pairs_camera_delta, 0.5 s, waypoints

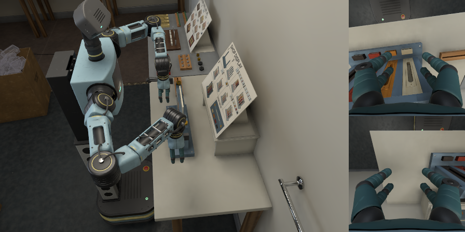R 9 160 1135, 4 68 73, -9 -73 68, 60, tips 19 -38 131, 19 38 131, -19 38 131, -19 -38 131. L -52 -113 1463, 3 64 76, 4 -76 64, 60, tips 18 38 131, 19 -38 131, -19 -38 131, -19 39 131. Base. Camera 1180, -4 -68 -73

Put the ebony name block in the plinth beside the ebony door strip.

R: position x=+0 y=-1 z=+0 rotation rx=-0.2 ry=+0.0 rz=+0.0 grip=+1 thumb thumb_x=+0 thumb_y=+0 thumb_z=+0 index index_x=+0 index_y=+0 index_z=+0 middle middle_x=+0 middle_y=+0 middle_z=+0 ring ring_x=+0 ring_y=+0 ring_z=+0 | L: position x=+2 y=-136 z=+75 rotation rx=-1.5 ry=-5.8 rz=-1.3 grip=+1 thumb thumb_x=+0 thumb_y=+0 thumb_z=+0 index index_x=+0 index_y=+0 index_z=+0 middle middle_x=+0 middle_y=+0 middle_z=+0 ring ring_x=+0 ring_y=+0 ring_z=+1
